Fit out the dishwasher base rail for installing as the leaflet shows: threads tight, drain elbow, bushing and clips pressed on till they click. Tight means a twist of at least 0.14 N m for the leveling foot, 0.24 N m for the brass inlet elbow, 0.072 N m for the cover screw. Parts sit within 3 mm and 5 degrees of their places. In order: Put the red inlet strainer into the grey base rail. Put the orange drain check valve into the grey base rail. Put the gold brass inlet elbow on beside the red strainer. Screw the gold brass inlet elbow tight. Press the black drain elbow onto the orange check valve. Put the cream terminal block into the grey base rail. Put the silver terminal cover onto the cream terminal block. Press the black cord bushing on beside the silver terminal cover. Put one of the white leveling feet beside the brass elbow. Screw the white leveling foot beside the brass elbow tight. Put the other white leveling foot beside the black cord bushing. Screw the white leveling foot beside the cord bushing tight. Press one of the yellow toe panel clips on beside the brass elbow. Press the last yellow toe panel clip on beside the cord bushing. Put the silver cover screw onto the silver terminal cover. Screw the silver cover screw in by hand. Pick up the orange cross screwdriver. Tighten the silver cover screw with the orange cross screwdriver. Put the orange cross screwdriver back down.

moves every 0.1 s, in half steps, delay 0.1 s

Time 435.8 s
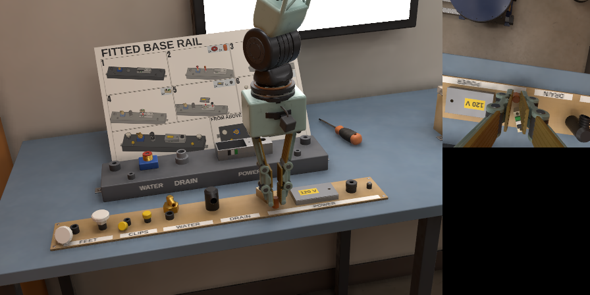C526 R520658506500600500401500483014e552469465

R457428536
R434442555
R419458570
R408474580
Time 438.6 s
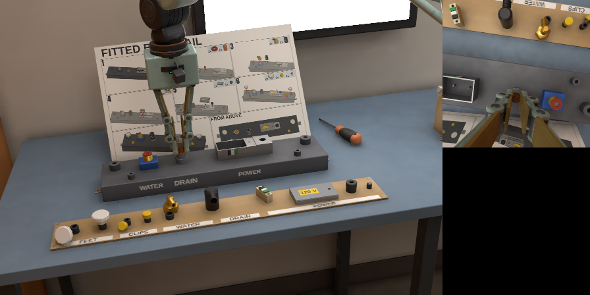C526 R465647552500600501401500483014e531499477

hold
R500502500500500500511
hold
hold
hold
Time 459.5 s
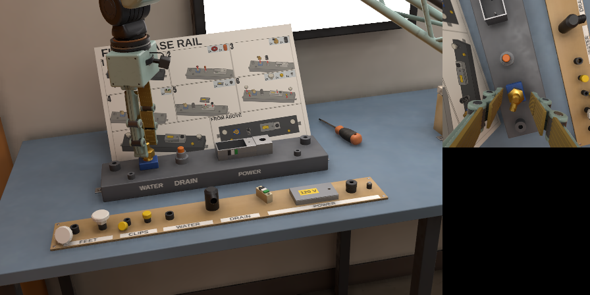C526 R444643549500600500485500401058e520508474

R500500500500416500500
R502500500500416500500
R500500500500416500500
R500500500500418500500
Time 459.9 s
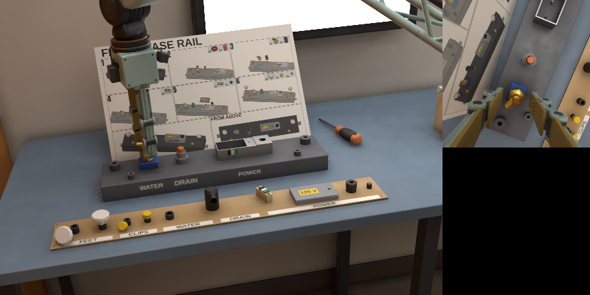C526 R444643549500600500546500411058e520508474

R500500500500418500500
R500500500500418500500
R500498500500416500500
R500500500500416500500
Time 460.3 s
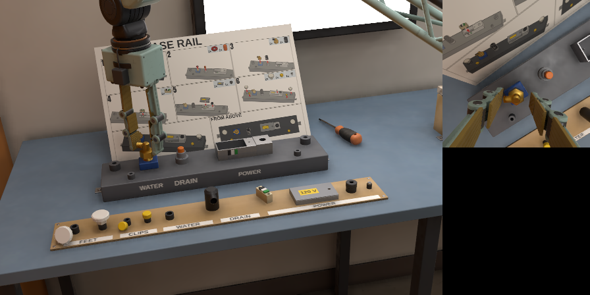C526 R444643549500600500589500454058e520508474

R500500500500416500500
R500500500500418500500
R500500500500418500500
R500500500500416500500
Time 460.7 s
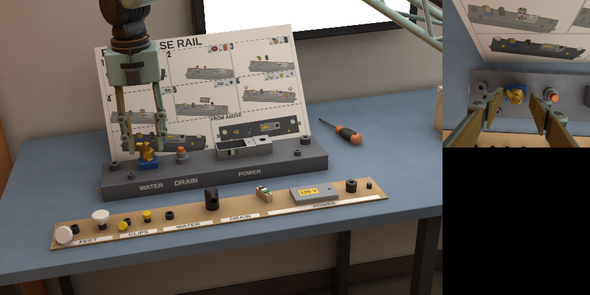C526 R444643549500600500599500515058e520508474

R500500500500434500500
R500500500500468500500
hold
hold
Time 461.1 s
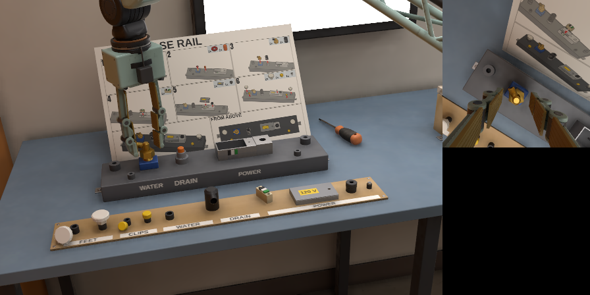C526 R444643549500600500582500558058e520508474

R500502500500502500460
R500500500500502500460
R500500500500500500460
R500500500500500500464
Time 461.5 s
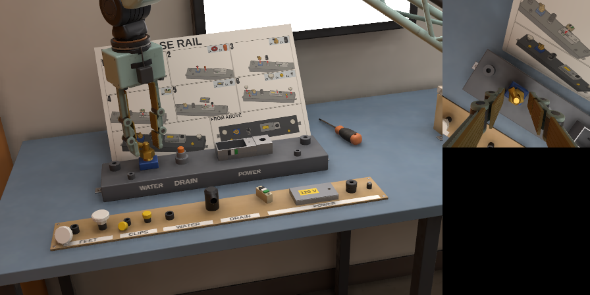C526 R444643549500600500582500557045e520508474

hold
hold
hold
hold
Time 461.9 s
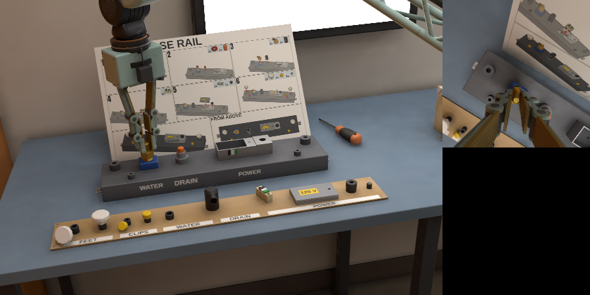C526 R444643549500600500582499557016e520508474

R500502500500518502500
R500502500500552502500
R500502500500576500500
R500502500500584500500
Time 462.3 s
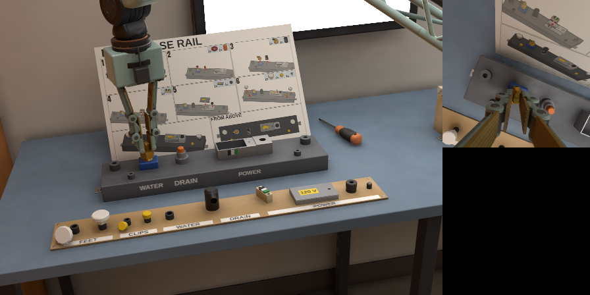C526 R444643549500600500594500535015e521508474

R500502500500584500500
R500502500500584500500
R500502500500582500500
R500502500500582502500
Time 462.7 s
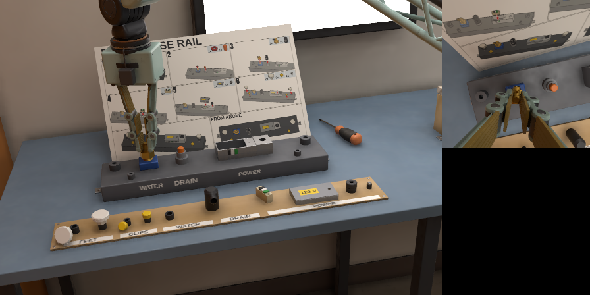C526 R444643549500600500596500473015e520508474

R500502500500584500500
R500502500500584500500
R500502500500584500500
R500502500500584500500
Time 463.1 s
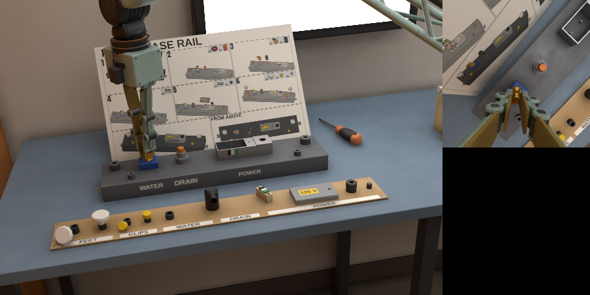C526 R444643549500600500563500422015e520508474

R500502500500584500500
R500502500500584502500
R500502500500584500500
R500502500500584500500
